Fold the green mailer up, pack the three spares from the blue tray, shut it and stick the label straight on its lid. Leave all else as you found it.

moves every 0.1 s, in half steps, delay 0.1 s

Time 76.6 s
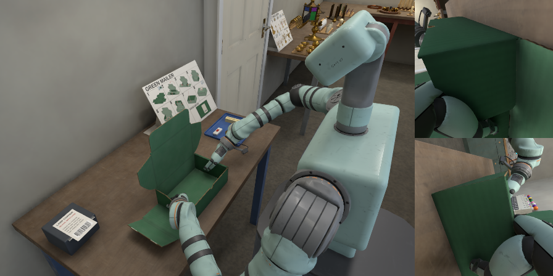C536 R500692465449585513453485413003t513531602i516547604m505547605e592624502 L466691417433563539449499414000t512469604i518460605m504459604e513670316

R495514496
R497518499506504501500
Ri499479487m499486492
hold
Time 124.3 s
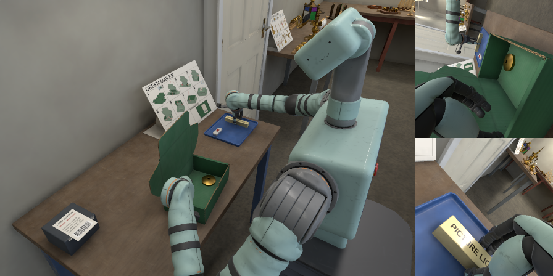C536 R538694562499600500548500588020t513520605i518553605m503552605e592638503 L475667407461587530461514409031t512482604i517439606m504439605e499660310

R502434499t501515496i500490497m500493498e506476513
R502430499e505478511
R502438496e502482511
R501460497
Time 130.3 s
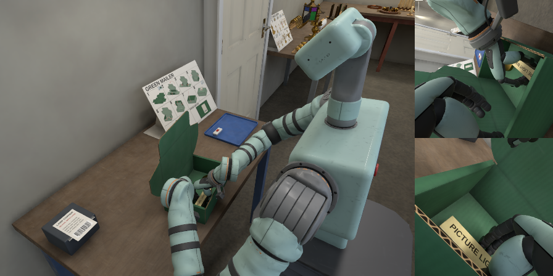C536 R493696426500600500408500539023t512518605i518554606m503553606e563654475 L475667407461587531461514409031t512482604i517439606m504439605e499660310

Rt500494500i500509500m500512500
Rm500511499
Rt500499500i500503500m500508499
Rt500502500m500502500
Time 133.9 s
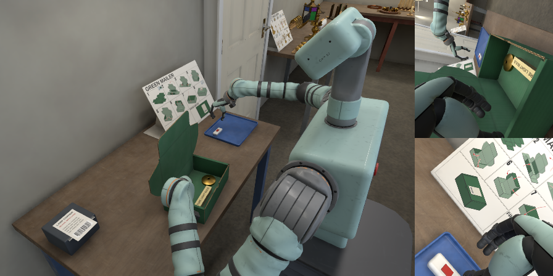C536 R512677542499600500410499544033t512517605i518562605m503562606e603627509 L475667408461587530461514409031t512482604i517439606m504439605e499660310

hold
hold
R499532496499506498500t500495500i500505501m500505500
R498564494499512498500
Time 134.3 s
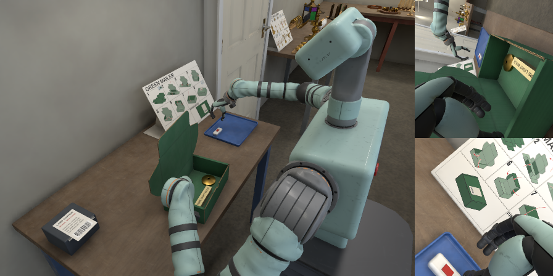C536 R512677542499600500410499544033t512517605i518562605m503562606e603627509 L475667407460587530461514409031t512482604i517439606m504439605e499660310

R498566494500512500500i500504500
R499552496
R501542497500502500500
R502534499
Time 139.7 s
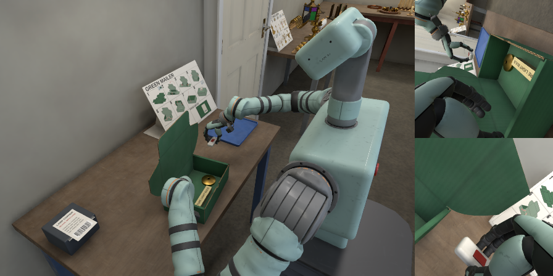C536 R503670482500600500410500543021t513522604i518556605m504556605e593635505 L475667407460587530461514409031t512482604i517439606m504439605e499660310

R459498400
R459498400500496500500
R460498402
R460498402
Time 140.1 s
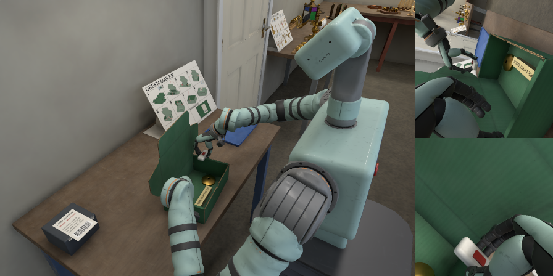C536 R494670460501600500409501541021t513522604i518556605m504556605e576640496 L475667407460587530461514409031t512482604i517439606m504439605e499660310

R460498402498498501500
R461500401
R462504405500498500500
R470516424e453502447
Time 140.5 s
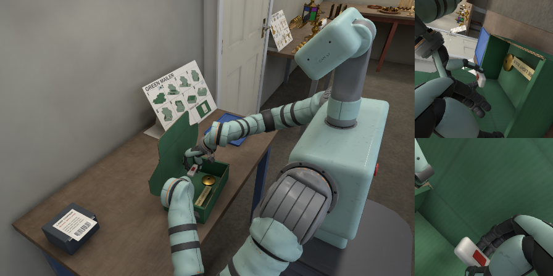C536 R484671438501600500408501540021t513522604i518556605m504556605e560644482 L475667407461587530461514409031t512482604i517439606m504439605e499660310

R480536448499498503500
R492558474
R500572493
R503570501
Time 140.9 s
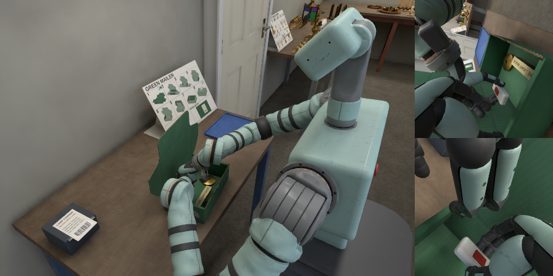C536 R480681428500600500408500539021t513522604i518556605m504556605e553646473 L475667407461587531461514409031t512482604i517439606m504439605e499660310

R504558502
R503544501
R503534501e502502499
R503518501500500500500
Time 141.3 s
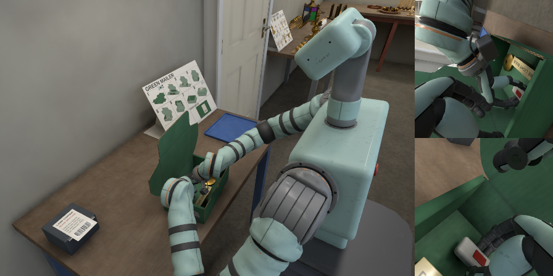C536 R480694428500600500408500539021t513522604i518556605m504556605e556650471 L475667407461587531461514409031t512482604i517439606m504439605e499660310

hold
hold
hold
hold
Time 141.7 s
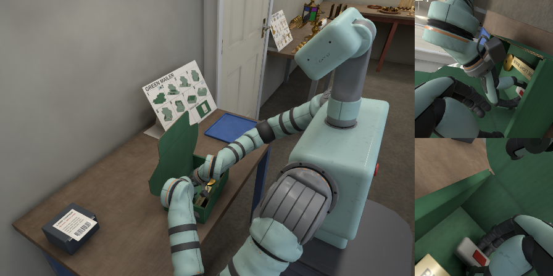C536 R480696429500600500408500539021t513522604i518556605m504556605e556650471 L475667407461587531461514409031t512482604i517439606m504439605e499660310

Rt502513497i499492498
R504496502
R505496504
hold
hold
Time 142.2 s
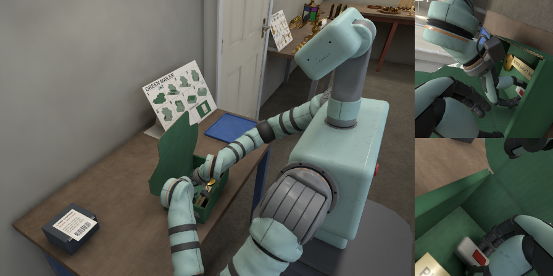C536 R481696429500600500408500539021t513522605i517556605m504556605e556650472 L475667407461587531461514409031t512482604i517439606m504439605e499660310

hold
Rt501507499i500496499m500497499 Lt500506500i501495499m500494500
Rt499500500i500499500m500499500 Lt500511500i501489499m500489500
Rt500499500i500501500m500501500 Lt500516500i500484500m500484500
Rt500499500i500502500m500502500 Lt500518500i500483500m500483500
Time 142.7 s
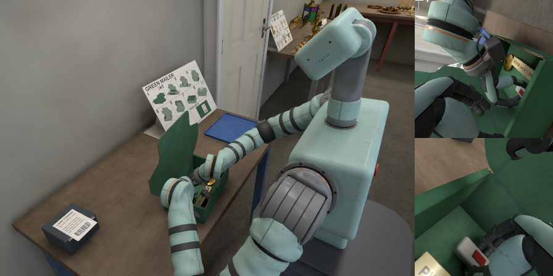C536 R481696429500600500408500539022t514521605i518556605m504556605e556650472 L475667407461587531461514409041t512487604i518434605m504434605e499660310

Rt500499500i500503500m500503500 Lt500515500i500489500m500486500
Rt500498500i500503500m500503500 Li500492500
Rt500492500i500508500m500508500
Rt500493500i500506500
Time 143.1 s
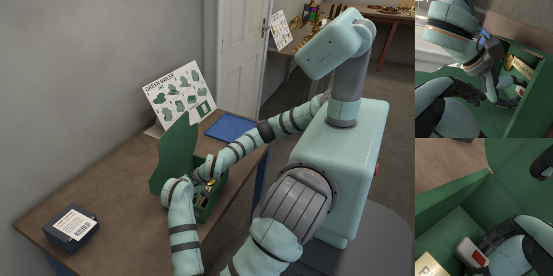C536 R481696429500600500408500539027t513519605i518559605m504559605e556650472 L475667407461587531461514409077t512506604i518416605m504416605e499660310

hold
hold
Ri500501500
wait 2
Rt499500500
R501484502
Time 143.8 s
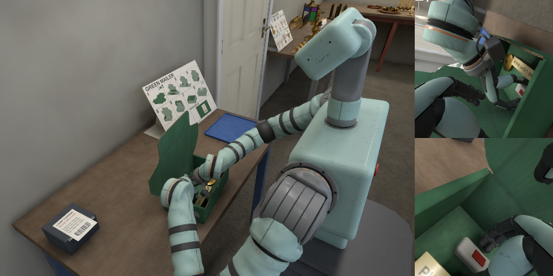C536 R481696429500600500408500539041t513512605i518566605m504566605e556650472 L475667407461587531461514409080t512507604i518414605m504415605e499660310

R501460502
R502434499 L503496501
R502416499
R507408503501494502500e485472517
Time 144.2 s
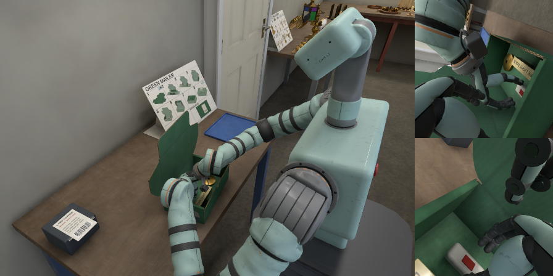C536 R480688429500600500408500539041t512512605i518566605m504566605e556648473 L475667407461587531461514409080t512507604i518414605m504415605e499660310

R515412509503484501500
R525424517505470504500
R536436526508454504500
R545444533509442506500
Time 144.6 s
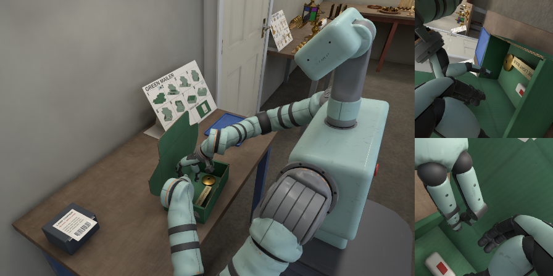C536 R483670431498600502404498527041t512512605i518566605m504566605e555642479 L474667407461587531461515409080t512507604i518414605m504415605e499660310

R549448535510436508500
R550452536510434508500
R550452536510434508500
R550450536510434508500 L501486502498506501500
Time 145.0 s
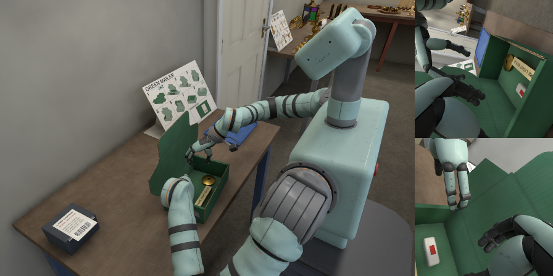C536 R493658438491599507402492481041t512512605i518566605m504566605e566634495 L475667407461587531461514409080t512507604i518414605m504415605e499660310

R550450536512434507500 L499464503496516501500
R550450536512434507500 L501442504490528499500
R549450538509434506500e561456534 L499424506487538499500
R549450538509434506500e555462526 L498414508486544500500
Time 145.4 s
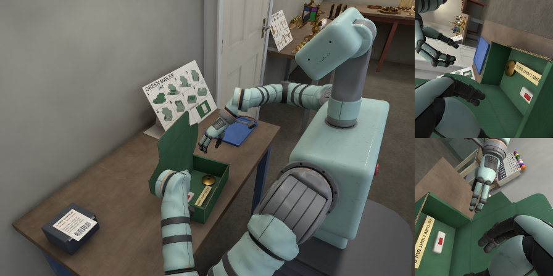C536 R503648446481598509424491436041t512512605i518566605m504566605e581623507 L475660408464588532451511414080t512507604i518414605m504415605e490653311

R549452538509434506500e546464520 L498410508486544500500
R550452539510436508500e540468514 L498408508487544499500
R550450539510436508500 L498408508487546499500
R538460528506448506500 L500428507490536499500
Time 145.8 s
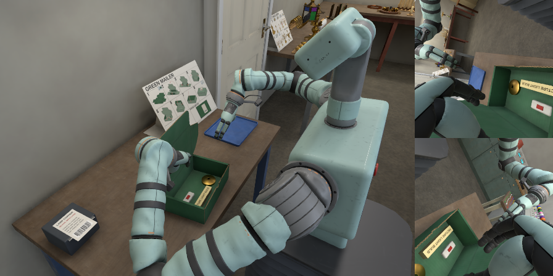C536 R513638455472596505464494407041t512512605i518566605m504566605e592615511 L474642410475591532425503434080t512507604i518414605m504415605e473633318

R518480512503474501500 L501464502
R504494502
R502498499500500500500 L502498496500500500500
hold
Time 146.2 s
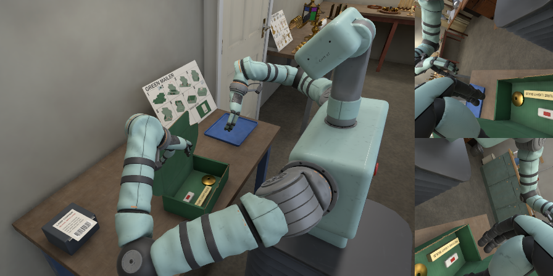C536 R518633458469595501487496401041t512512605i518566605m504566605e594612512 L474633411480593532416500446080t512507604i518414605m504415605e467624323

R502498499
hold
hold
R499498498 L501500502
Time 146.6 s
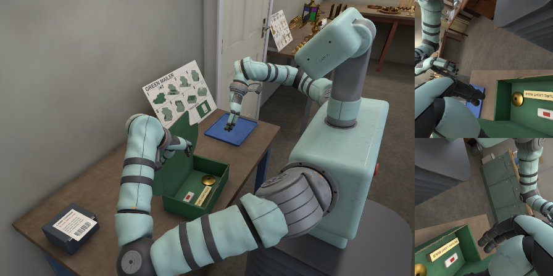C536 R518633458469595500487496401041t512512605i518566605m504566605e594612512 L474633411480593532416500447080t512507604i518414605m504415605e467624323

hold
R502498499
hold
hold
B499500501
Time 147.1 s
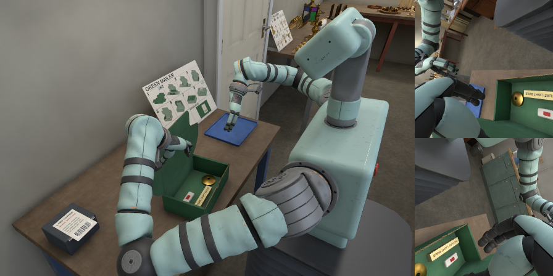C536 R518633458469595500487496401041t512512605i518566605m504566605e594612512 L474633411480593532416500446080t512507604i518414605m504415605e467624323

B491505506
L503496498 B479512514
B468517521
B465518523
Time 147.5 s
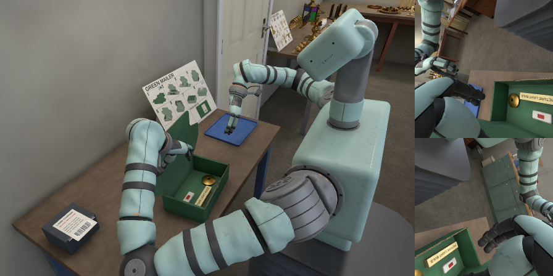C536 R518634452469595499489495401041t512512605i518566605m504566605e594612508 L476634404479593530417500444080t512507604i518414605m504415605e471624316

B471515519
B485508510
hold
hold
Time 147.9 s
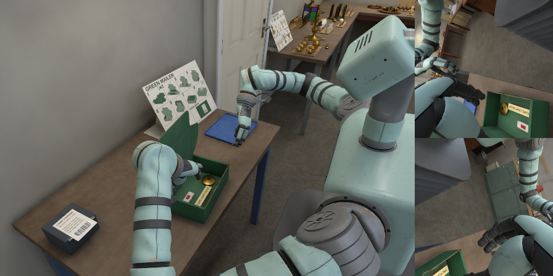C536 R523632435468595499494497400041t512512605i518566605m504566605e593612497 L483632384477592531420500440080t512507604i518414605m504415605e481624299

hold
hold
R511490483503500501500
hold
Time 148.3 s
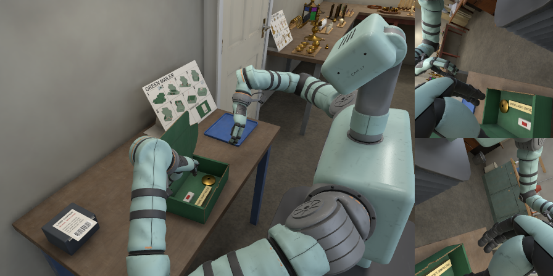C536 R521633439469595498494496400041t512512605i518566605m504566605e593612498 L481633389478593530420500440080t512507604i518414605m504415605e481624300

hold
hold
hold
R485498522501494502500t500499500i500501500m499501500 L490498515500502500500
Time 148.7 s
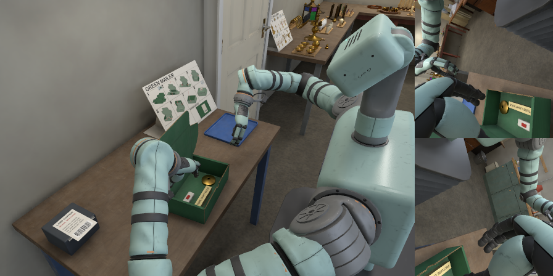C536 R521633438469595498494496400041t512512605i518566605m504566605e593612497 L481633388478593530420500440080t512507604i518414605m504415605e481624300

R467496544501488502500t500493500i500507500m499507500 L481496527498504501500
R449496565504484503500t500488500i500512500m500512500 L469496538498506501500
R437498581505482504500t500484500i500516500m500516500 L462498546498508501500
R431500586504480503500t500487500i500513500m500513500 L458498553497508499500
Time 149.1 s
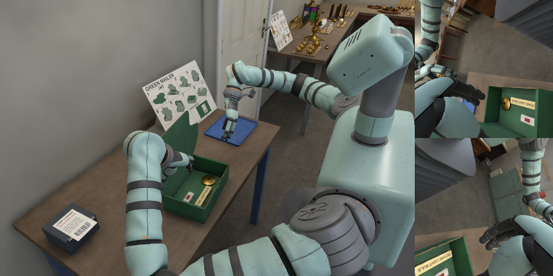C536 R512633449468595497504498400058t512504605i518575605m503575606e589612496 L475633395479593530417499444080t512507604i518414605m504415605e479623306

R431498586504480503500 L457498554497506499500
R433496585505480504500 L457498551498506501500
R434498583505482504500 L463500548499506503500
R439508564505486504500 L468508541501504502500
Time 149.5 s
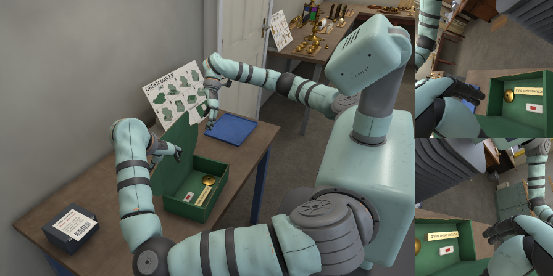C536 R497633468467594492519499402078t512494605i518585605m503585606e576610492 L466634407482594529414499448080t512507604i518414605m504415605e476620320

R447516541505490504500 L474514531501502502500
R469512519 L486510517
hold
L503496498500500500500
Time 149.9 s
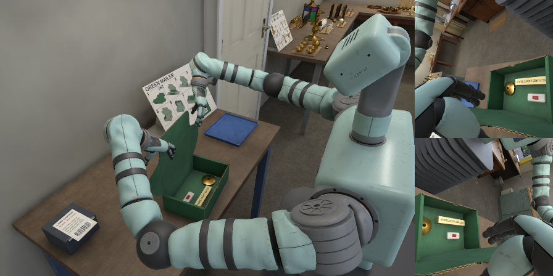C536 R487637476466594491526500403078t512494604i518585605m503585606e563607485 L461637413482594529413499450080t512507604i518414605m504415605e477619329

R503494498503500501500
R502496499
hold
hold
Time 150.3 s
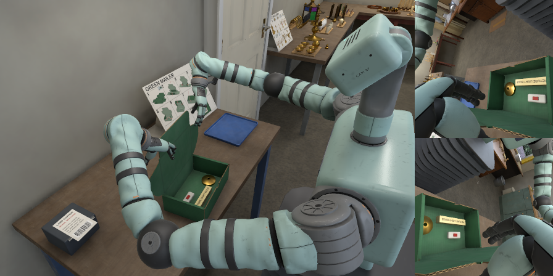C536 R487636476466594493526502403078t512494604i518585605m503585606e563607485 L461636413482594529413499450080t512507604i518414605m504415605e477619329

R503496496 L501496497
R503496494 L500494496
R504496495
hold
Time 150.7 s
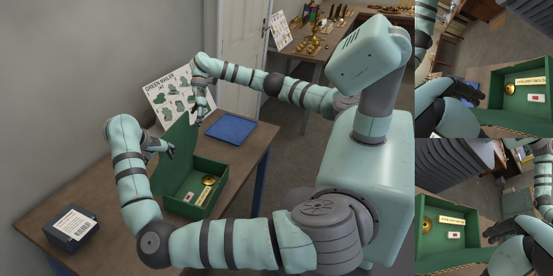C536 R487636476466594493526502403078t512494604i518585605m503585606e563607486 L461636412482594529413499450080t512507604i518414605m504415605e477619329

hold
R499510494497506499500t500503500i500497500m500498500 L504512503503496501500t500497500i500501500m500503500
R497526490494514501500t500505500i500495500m500496500 L503526505506490499500t500495500i500503500m500505500
R494534490495516503500 L500534509508486498500t500495500i500503500m500505500
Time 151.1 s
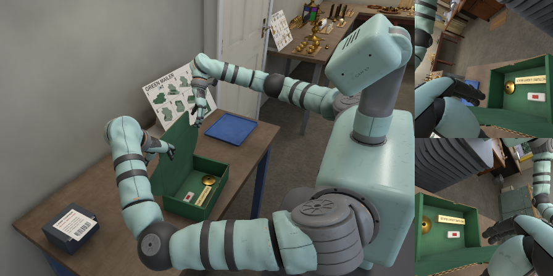C536 R487638475466594492522500403075t512496605i518583606m503584606e563608486 L461638413481594530415499448076t513505605i518416606m504416605e477620329

R492534490495516503500t500504500i500496500m500496500 L500534512506486499500t500496500i500504500m500505500
R493528492495512503500t500504500i500496500m500496500 L500528509506488499500t500495500i500504500m500505500
R496522493495512503500t500504500i500496500m500496500 L501522506505488497500t500495500i500504500m500505500
R503512494490524506500t500505500i500496500m500496500 L504512500511476496500t500495500i500503500m500505500e516538487
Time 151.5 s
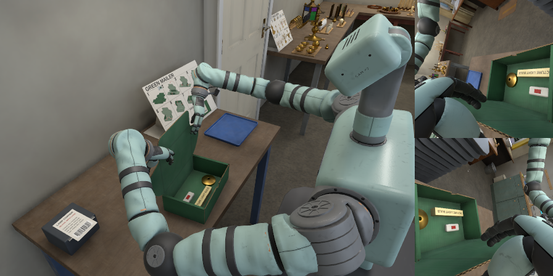C536 R485645474463593492512497401064t512501605i518578606m503579606e565615486 L460645415480592532420503440065t513499605i518421606m504423605e479627328

R509504495484538509500t500504500i500496500m500495500 L510506497517462493500t500495500i500503500m500505500
R514502492486542508500t500504500i500496500m500495500 L514502497516458496500t500495500i500503500m500505500
R515500490490542506500t500504500i500496500m500495500 L516500496512458498500t500496500i500503500m500505500
R513500486491546505500t501504500i500496500m500495500 L517500497510454497500t501495500i500503500m499505500
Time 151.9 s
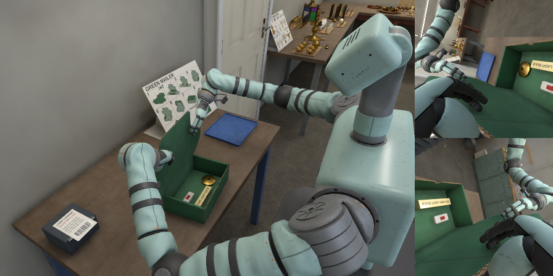C536 R486647473457590495485487402055t511505604i518573605m504574606e575621489 L462647415473590535440513421056t511495604i518425606m504427605e483636322

R510500485491552505500t502504500i500496500m500495500 L516500500507448496500i500503500m499505500
R510500485490558503500t503505500i500495500m499495500 L518500504509442495500t503495500i500503500m499505500e519534494
R511500483488562500500t503505500i500495500m499495499 L519500505510438492500i500503500m499505500e524540507
R508500482488564500500t503500500i500495500m499495499 L519500505509436491500t503501501i500503500m499505500e526538522
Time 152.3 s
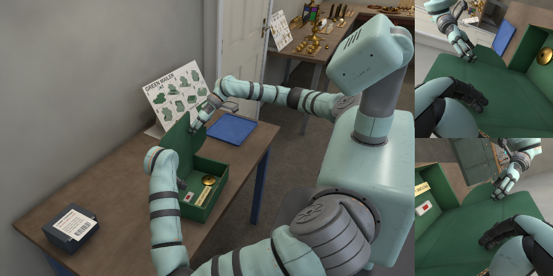C536 R489648470456589507448481417048t510508604i518567605m504570606e588625493 L465648416464589528476520405049t510491604i517428606m504431605e487642317

R504498482487562498500i500495500m499495500 L516498507509436491500i500504500m499505500e527534536
R503498480485560497500i500495500m499495500 L514496508509438488500i500504500m499505500e530532545
R501496481484558500500i500494500 L512496509509442488500t503501500i500504500m499505500
R498494485483552503500i500494500m500495500 L510498510510448490500t503502500i500505500m500505500
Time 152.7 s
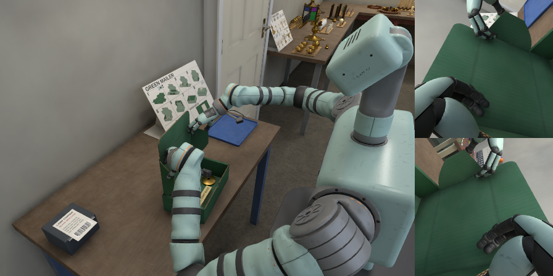C536 R490648467463591517416475451042t510507604i517561605m504564605e593624494 L468647417462591516522526406045t510493605i517433606m504438605e492649324

R497494490486540503500i500494500m500495501 L508498507509462491500i500505500m500505500
R503498494496510500500i500494500 L507500501501492497500i500506500m500505500
R510502497508480498500i500494500m500495500 L508504493494520506500t502501500i500506500m500505500
R511502496515458498500i500494500m500494500e510480510 L509502491488540511500i500506500m500505500
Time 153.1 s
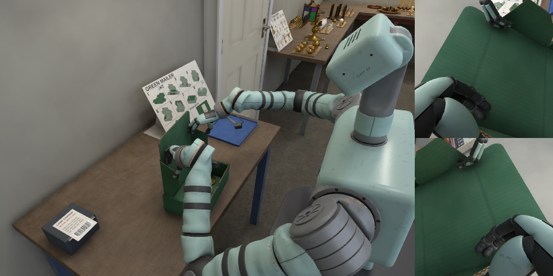C536 R490648465465592517410472468036t511507604i517554606m504558606e592628493 L470648418463592513539528412041t511496605i517439606m504444605e497653330

R511500496520446498500i500494500m500494500e506476510 L511502491486552512500i500507500m500505500
R511500496519442497500i500494500m500494500e500474509 L510502492483558511500i500507500m500505500
R511500499519442497500i500494499m500494499 L507500492483560510500i500507500m500505500
R510500501517444497500i500494499m500494499 L506498490486558508500i500507500m500505500
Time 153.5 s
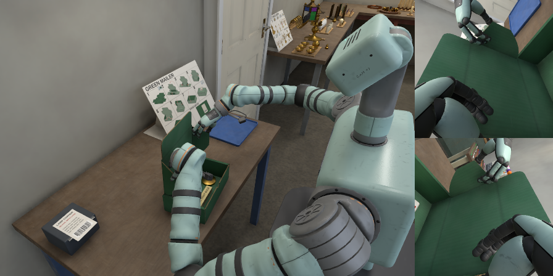C536 R492649465460590515430480432029t511507604i517547606m504551606e594623495 L472649417460590518499519402035t512497605i517447606m504450605e491648322

R508500502514450497500m500494500 L503498489490550506500i500507500m500505500
R506498499510462497500m500495500 L501498493493536504500i500507500m500506500
R504496500503476498500i500499500m500495500 L502498495495524503500t501492500i500506498m500502499
R504496500502488499500t502520498i499492496m500497497 Lt502474497i499514492m500506496
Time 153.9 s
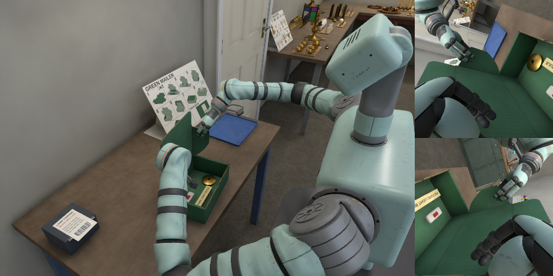C536 R493649465458590509456489411024t512506604i517542605m504544605e591621495 L472649416463590524466512406028t512496605i517455606m504456606e486641318

Rt503536492i498483491m500493495 Lt503460490i498521486m501509493
Rt504545484i498477485m501491493 Lt504461487i499518487m501510493
Rt504533485i499485489 Lt503468486i499513493m500510496
Rt504532485i497479486m501490497 Lt504470486i497518490m500511497
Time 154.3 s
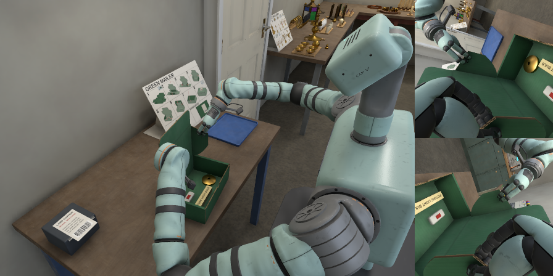C536 R494649465458590508459489410000t513525603i517534601m503538601e591621495 L472649415464590525464511407000t513476603i517467599m504463600e485640318

Rt505532484i496479485m502489496 Lt504469485i497519488m501512496
R500496496i496478485 L502498499t505467483i497520486
R497498490t505535482m501489494 L505498504t506465482i497518486
R497500483 L510500510
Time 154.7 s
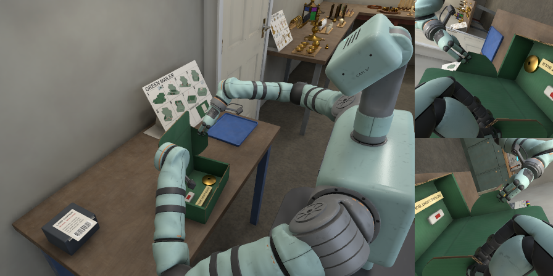C536 R493649465458590509459489410000t513524603i517532602m504536603e591621495 L472649416464590524464511407000t512478604i516469601m504466603e485640318

R504504479502500503500 L519504510502500503500
R513508479504500507500 L525510504504500507500
R526514481507500517500 L532516496507500517500e525538491
R535522481510500526500 L536524487512500525500e538552479
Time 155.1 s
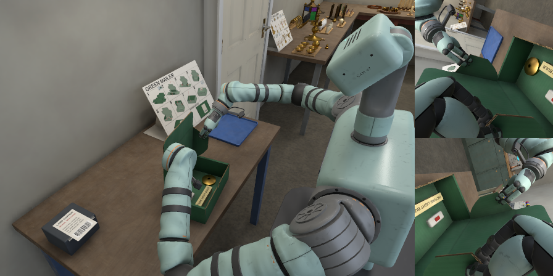C536 R495650461454588511459490409000t514523604i517533602m504533602e592622495 L476650417460588526464511407000t514477604i517468601m504467602e486642319

R539528480513498532500t504536481m501493496 L540530482515502531500t504465482i496520485m501507495e550560470
R541534479514498533500 L542538481514502533500e558562465
R540542482516500537500 L540544482515500535500
R537546484516500537500 L537548484516500537500
